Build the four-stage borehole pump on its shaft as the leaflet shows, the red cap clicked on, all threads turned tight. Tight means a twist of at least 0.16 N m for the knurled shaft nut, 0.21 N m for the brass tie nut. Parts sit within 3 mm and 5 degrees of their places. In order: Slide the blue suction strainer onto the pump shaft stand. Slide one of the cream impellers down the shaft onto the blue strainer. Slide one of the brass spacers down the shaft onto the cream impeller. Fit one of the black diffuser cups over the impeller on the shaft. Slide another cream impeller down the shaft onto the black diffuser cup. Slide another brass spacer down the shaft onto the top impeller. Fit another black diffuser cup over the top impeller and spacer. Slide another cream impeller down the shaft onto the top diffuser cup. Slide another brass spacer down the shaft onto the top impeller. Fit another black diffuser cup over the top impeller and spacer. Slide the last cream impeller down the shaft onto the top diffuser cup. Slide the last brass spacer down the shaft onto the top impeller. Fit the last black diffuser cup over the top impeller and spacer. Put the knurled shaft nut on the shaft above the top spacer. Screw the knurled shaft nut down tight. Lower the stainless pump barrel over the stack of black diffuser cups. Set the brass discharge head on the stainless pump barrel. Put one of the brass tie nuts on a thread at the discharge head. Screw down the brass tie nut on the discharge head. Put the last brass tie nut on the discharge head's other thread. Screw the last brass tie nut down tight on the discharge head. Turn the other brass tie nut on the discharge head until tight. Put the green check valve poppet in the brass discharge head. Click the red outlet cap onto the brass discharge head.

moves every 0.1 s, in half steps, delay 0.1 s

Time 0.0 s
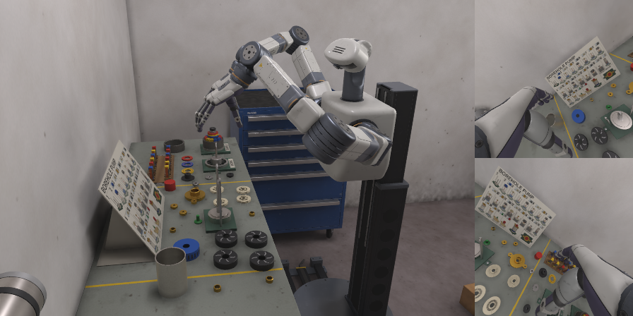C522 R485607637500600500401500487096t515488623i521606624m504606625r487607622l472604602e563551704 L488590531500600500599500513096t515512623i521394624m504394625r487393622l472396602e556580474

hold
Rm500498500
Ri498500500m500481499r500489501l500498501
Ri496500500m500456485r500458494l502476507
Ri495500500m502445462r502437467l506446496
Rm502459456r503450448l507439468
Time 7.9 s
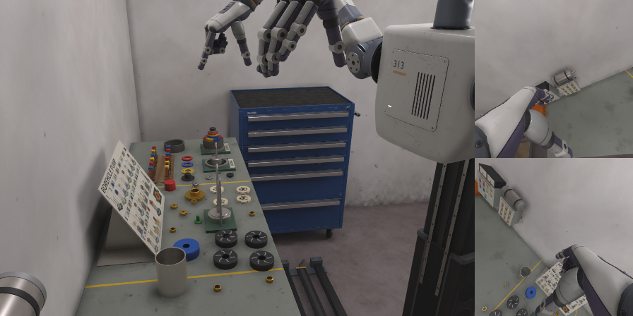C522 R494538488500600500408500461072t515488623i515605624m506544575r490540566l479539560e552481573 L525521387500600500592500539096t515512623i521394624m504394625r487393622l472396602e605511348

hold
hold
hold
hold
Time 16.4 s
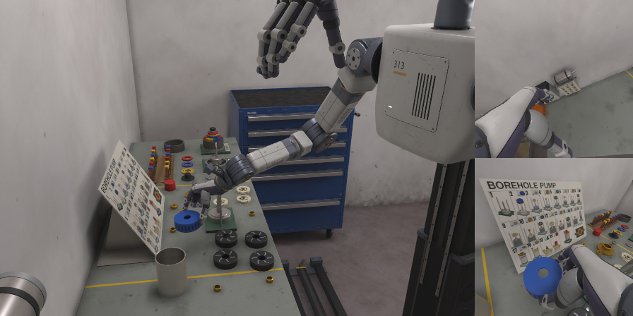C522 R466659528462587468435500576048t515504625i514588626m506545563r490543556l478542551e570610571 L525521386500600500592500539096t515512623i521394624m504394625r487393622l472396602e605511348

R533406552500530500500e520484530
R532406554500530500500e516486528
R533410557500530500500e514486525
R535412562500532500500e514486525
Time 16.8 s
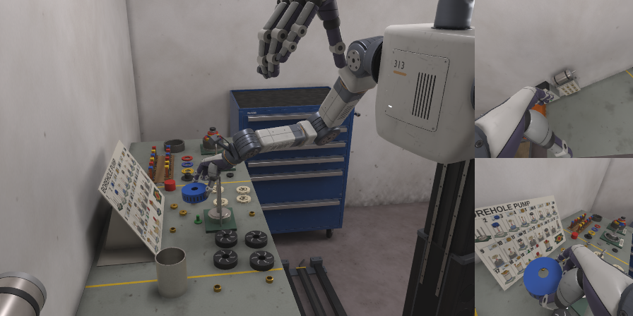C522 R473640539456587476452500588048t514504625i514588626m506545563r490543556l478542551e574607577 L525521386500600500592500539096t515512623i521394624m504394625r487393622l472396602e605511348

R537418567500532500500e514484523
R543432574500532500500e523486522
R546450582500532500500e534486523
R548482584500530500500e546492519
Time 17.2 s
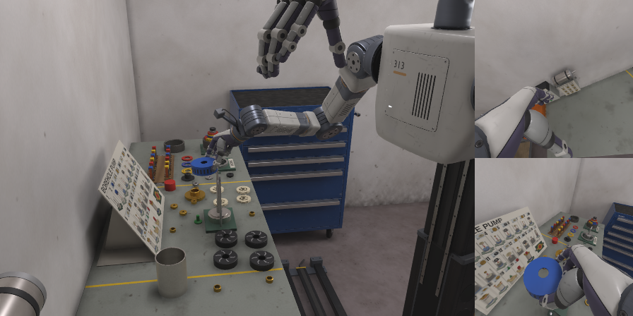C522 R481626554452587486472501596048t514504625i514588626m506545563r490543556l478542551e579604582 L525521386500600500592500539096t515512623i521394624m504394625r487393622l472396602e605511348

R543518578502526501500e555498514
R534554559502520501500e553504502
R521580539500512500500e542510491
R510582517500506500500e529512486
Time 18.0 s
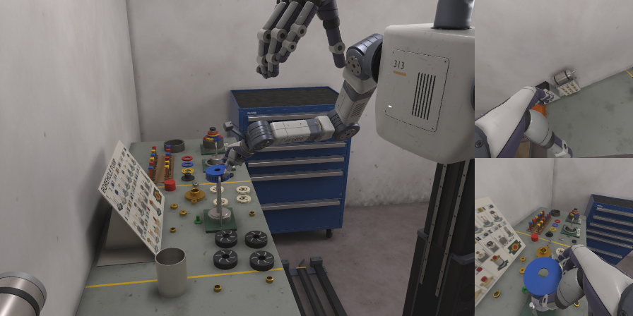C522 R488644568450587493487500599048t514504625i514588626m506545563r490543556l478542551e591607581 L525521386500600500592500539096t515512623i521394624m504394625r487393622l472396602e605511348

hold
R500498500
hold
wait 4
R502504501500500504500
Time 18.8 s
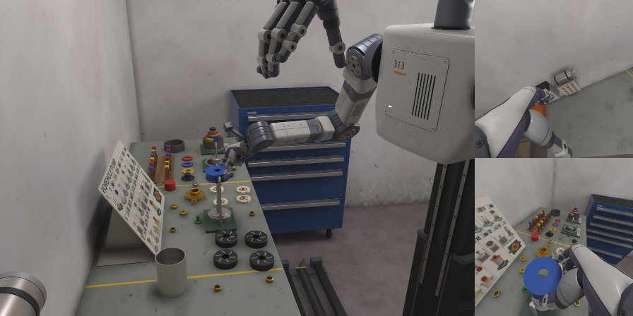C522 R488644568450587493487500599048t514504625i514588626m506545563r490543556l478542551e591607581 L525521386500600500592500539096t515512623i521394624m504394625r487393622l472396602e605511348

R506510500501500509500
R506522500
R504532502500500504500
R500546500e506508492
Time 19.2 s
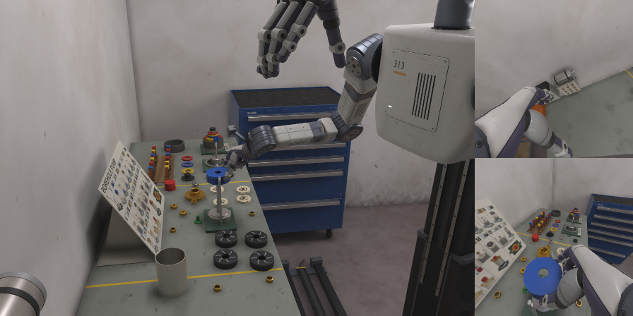C522 R489648568447584494487499599048t514504625i514588626m506545563r490543556l478542551e594608579 L525521386500600500592500539096t515512623i521394624m504394625r487393622l472396602e605511348

R500558500e503508488
R500566500e502512486
R500570500e502514479
R501570498e500516478
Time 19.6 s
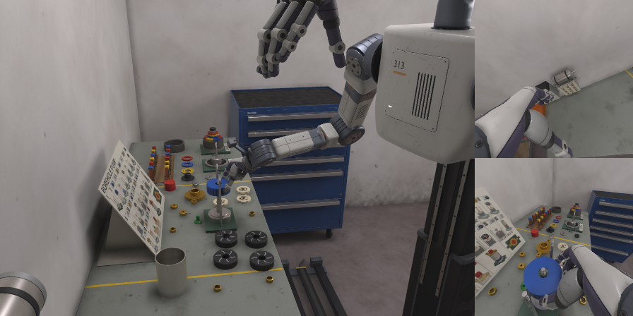C522 R489661568446584494487499599048t514504625i514588626m506545563r490543556l478542551e594610576 L525521386500600500592500539096t515512623i521394624m504394625r487393622l472396602e605511348

R501566498e498514480
R502554501
R502544501
R500536500
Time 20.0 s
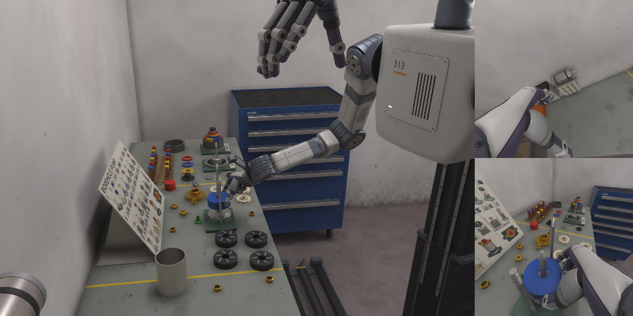C522 R489673568446584494487499599048t514504625i514588626m506545563r490543556l478542551e594613573 L525521386500600500592500539096t515512623i521394624m504394625r487393622l472396602e605511348

R500534500
R500530500
R500526500t500519499i502482499
R500516500t500506500i501494500
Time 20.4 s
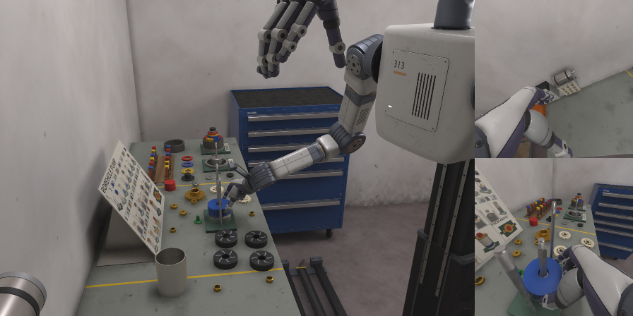C522 R489679568446584494487499599048t514504625i515588626m506545563r490543556l478542551e593614570 L525521386500600500592500539096t515512623i521394624m504394625r487393622l472396602e605511348

Rt500499500i500501500
Rt501497500i500502500
hold
Ri500501500
hold
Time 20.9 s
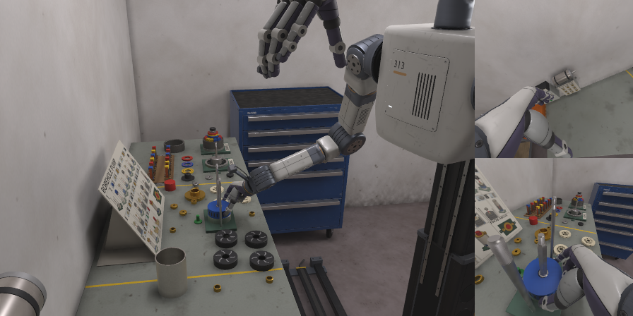C522 R489680568446584494487499599053t515500625i515591626m506545563r490543556l478542551e593614570 L525521386500600500592500539096t515512623i521394624m504394625r487393622l472396602e605511348

hold
R521492502t500504500i500498500m500498512r500498510l501497509e516492513
R541482506e536484523
R564472513e556474532
R568468524t500503500i500498500e562468534
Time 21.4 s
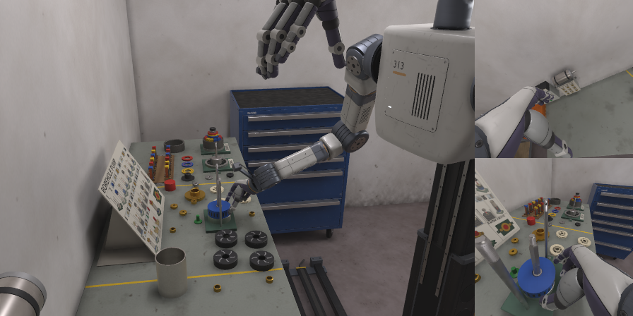C522 R495677569446584494487499599047t515504625i515589626m506543574r490541565l479539559e599612573 L525521386500600500592500539096t515512623i521394624m504394625r487393622l472396602e605511348

R552474543m500501500
R520484562501500498500
R484496582500500496500t500505500i500496500m500500499l500500499
R461504594500502496500t500501500i500499500m500500501l500499500e465474538
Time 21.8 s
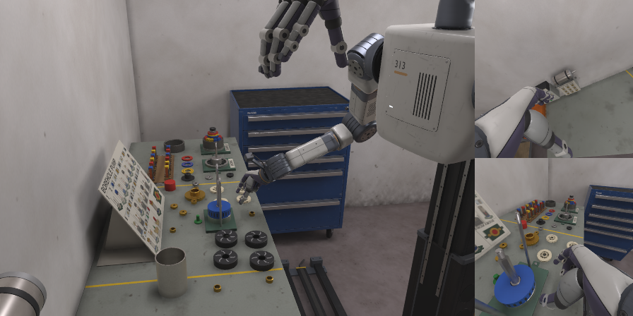C522 R501673581447585494487499599044t515507625i515587626m506544574r490541566l479539560e605605580 L525521386500600500592500539096t515512623i521394624m504394625r487393622l472396602e605511348

R452506601500502496500t501508500i501494500m500500499r500500499l500500499e453474537
R451506603t500498500i500501500m500500501r500499500l501500500e448476533
R454506602500502496500e447478528
R454508602r500500501l500500501e441480523
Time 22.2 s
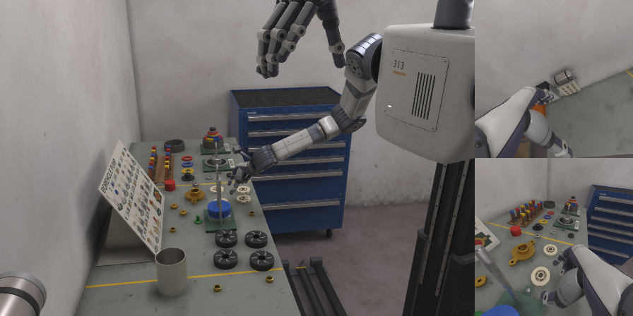C522 R492675601450586494488500599041t515508625i515586626m506543575r490540566l479539559e595601587 L525521386500600500592500539096t515512623i521394624m504394625r487393622l472396602e605511348

R452512601502502496500e437482515
R452520601502500496500m500500499e430488506
R456532592500500496500e427496494
R464540578500502496500e425504482
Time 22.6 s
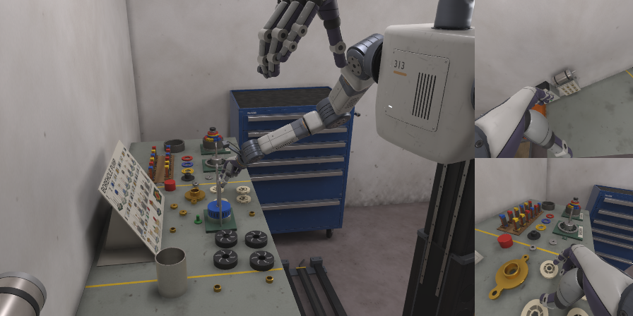C522 R482679621452587494488500599044t515506625i515587626m506543574r490540566l478539560e581598589 L525521386500600500592500539096t515512623i521394624m504394625r487393622l472396602e605511348

R478542549502502496500
R491538522
R498526504
R500510500
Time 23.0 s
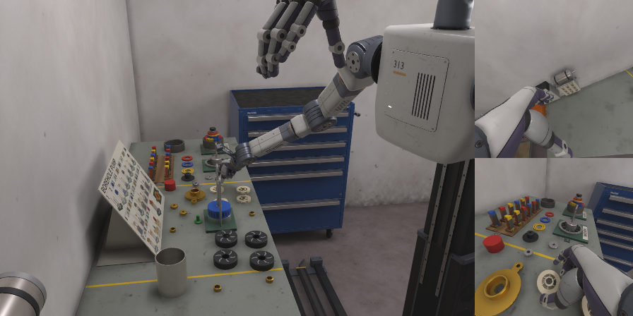C522 R479686628453588495489500599044t515506625i515587626m506543574r490540566l478539560e571600584 L525521386500600500592500539096t515512623i521394624m504394625r487393622l472396602e605511348

hold
hold
hold
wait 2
R500510500
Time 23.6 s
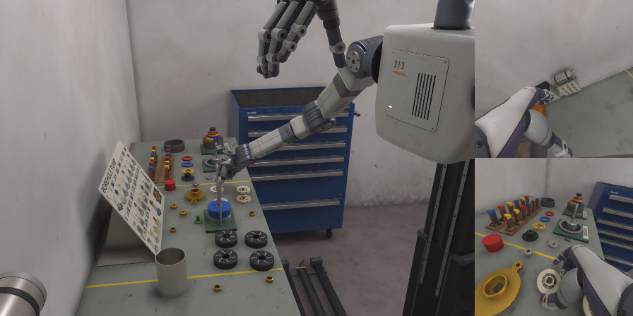C522 R479686628453588495489500599044t515506625i515587626m506543574r490540566l478539560e571601584 L525521386500600500592500539096t515512623i521394624m504394625r487393622l472396602e605511348

R500522500
R500530500
R498528499
R498518499
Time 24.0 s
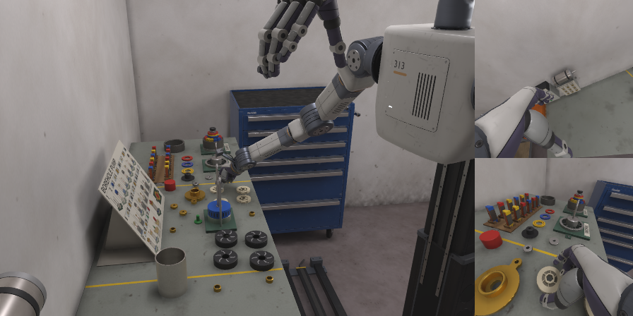C522 R479691628453588495489500599044t515506625i515587626m506543574r490540566l478539560e568603580 L525521386500600500592500539096t515512623i521394624m504394625r487393622l472396602e605511348

hold
Rt500501500i500501500
Rt500508500i500494500m500500499r500500498l501500498
Rt500515499i501486499m500500497r500500497l501500497
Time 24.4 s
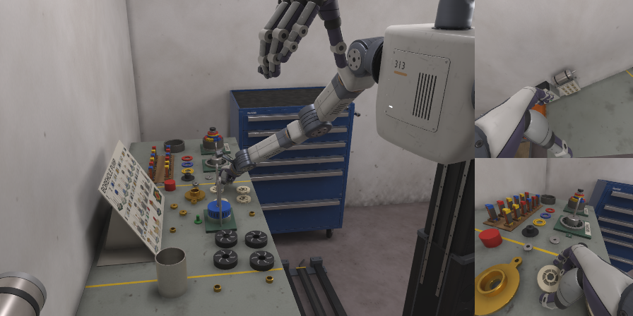C522 R479691628453588495489500599043t516507625i515587626m506543574r490540566l479539560e567603580 L525521386500600500592500539096t515512623i521394624m504394625r487393622l472396602e605511348

Rt500518499i501483499
Rt500514498i501487498m500500497r500500497l501500497
R502504501t499505500i500496500m500500497r500500497
R502502501t499500500i500501500m500500497l500500498
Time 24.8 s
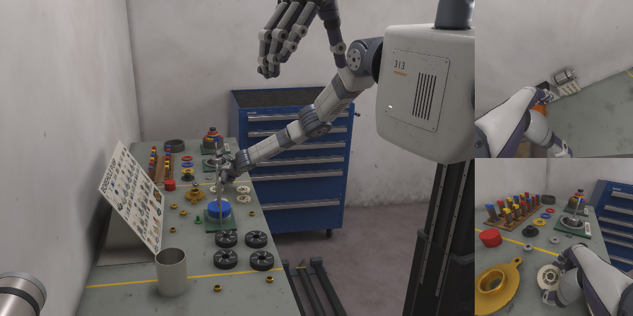C522 R479691628453588495489500599034t517513624i516580625m506544570r490540562l479539556e567603580 L525521386500600500592500539096t515512623i521394624m504394625r487393622l472396602e605511348

R502500501t499504500i500497500r500501498l500501499
Rt499505500i500495500l500501499
Rt499506499i500494499m500500499
Ri500494499r500501499l500501499
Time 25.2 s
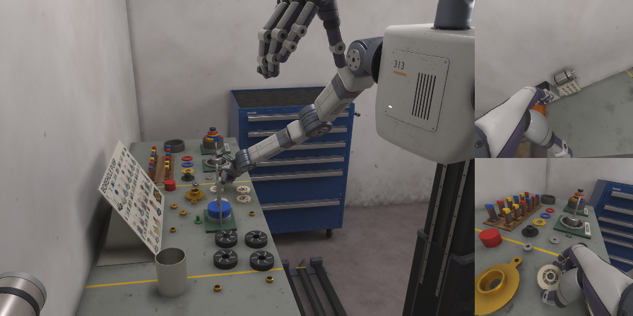C522 R479691628453588495489500599034t516513625i515581626m506544568r490541560l479540554e568603580 L525521386500600500592500539096t515512623i521394624m504394625r487393622l472396602e605511348

Rm500501499
hold
hold
R500484500
R500466500
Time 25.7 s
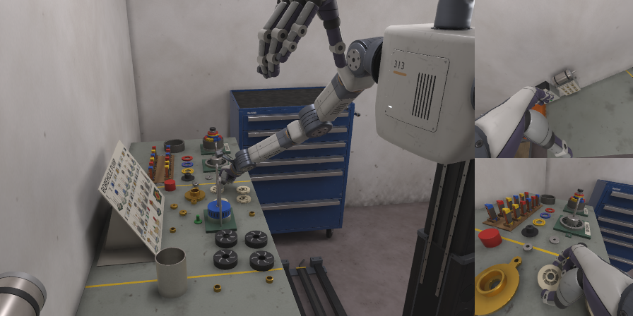C522 R479691628453588495489500599034t515513624i515581625m506544567r490542560l478541554e568603581 L525521386500600500592500539096t515512623i521394624m504394625r487393622l472396602e605511348

R499454497
R505454489
R514450465e548476537
R521442444
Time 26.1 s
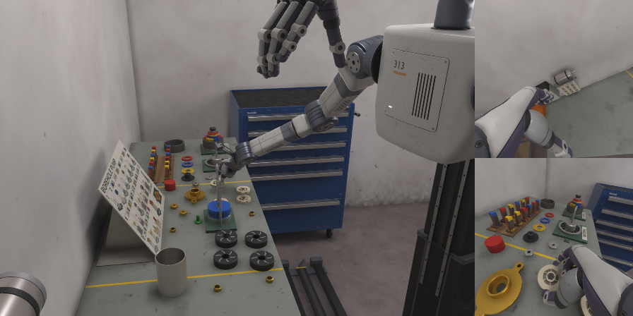C522 R480681625453588495489500599034t515513624i515581625m506544567r490542559l478541554e576599587 L525521386500600500592500539096t515512623i521394624m504394625r487393622l472396602e605511348

R529436423500502500500
R534432412
R535432409t501506500r500500499e555482518
R534432408e545482516
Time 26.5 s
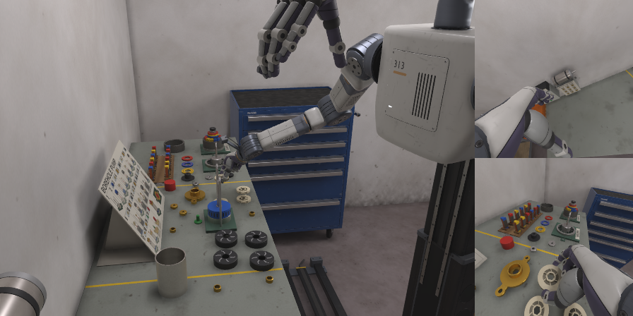C522 R487667609453588496490499600034t515513624i515581625m506544567r490542559l478541554e589595592 L525521386500600500592500539096t515512623i521394624m504394625r487393622l472396602e605511348

R534434408e537488509
R536434407e533496503
R537434405e526500500
R535434404498502499500e517504496
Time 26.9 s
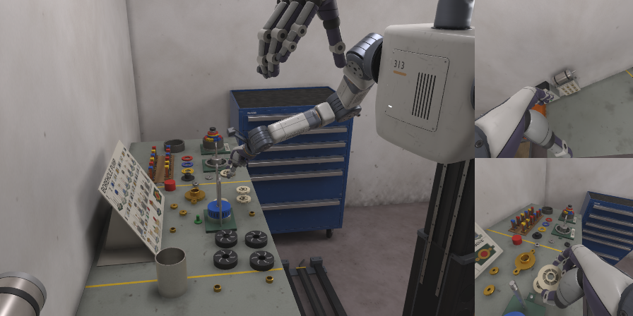C522 R494654590453588496490499600034t515513624i515581625m506544567r490541559l478541554e596593593 L525521386500600500592500539096t515512623i521394624m504394625r487393622l472396602e605511348

R532434405e507508492
R526440411e497512490
R503458425e477520486
R474476442e454524481
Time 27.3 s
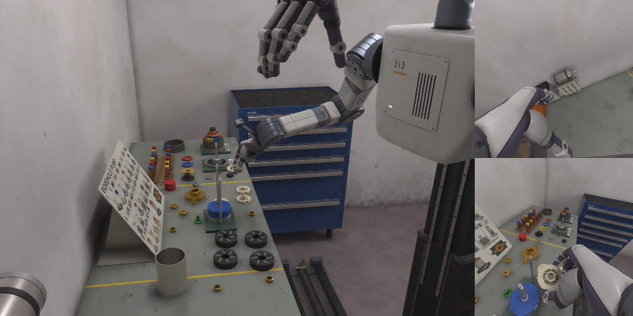C522 R499642573453588496491500600034t515513624i515581625m506544567r490541559l478541554e595596592 L525521386500600500592500539096t515512623i521394624m504394625r487393622l472396602e605511348

R440498462e434526477
R423514481e429524473
R436526493e447520476
R463530496e473514482
